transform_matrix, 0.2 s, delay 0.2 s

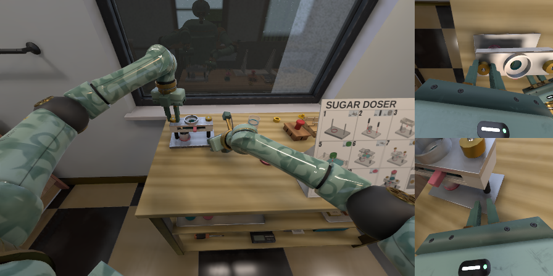R 623 175 31, 44 64 -62, 81 -58 -2, 14. L 600 335 119, 1 -1 -100, 18 -98 1, 25. Base. Camera 210 31 437, 69 28 -67, 37 -93 0
right matrix: 0.377 0.813 0.443 0.623 0.497 -0.582 0.644 0.175 0.782 -0.023 -0.623 0.031; gripper: 0.014
left matrix: 0.983 0.183 0.006 0.600 0.184 -0.983 -0.012 0.335 0.004 0.013 -1.000 0.119; gripper: 0.025
base: 0.000 0.000 0.000

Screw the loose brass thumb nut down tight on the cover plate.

right matrix: 0.382 0.813 0.440 0.623 0.501 -0.582 0.641 0.174 0.777 -0.024 -0.629 0.028
left matrix: 0.770 -0.637 0.014 0.599 -0.637 -0.770 -0.018 0.334 0.023 0.005 -1.000 0.119; gripper: 0.000
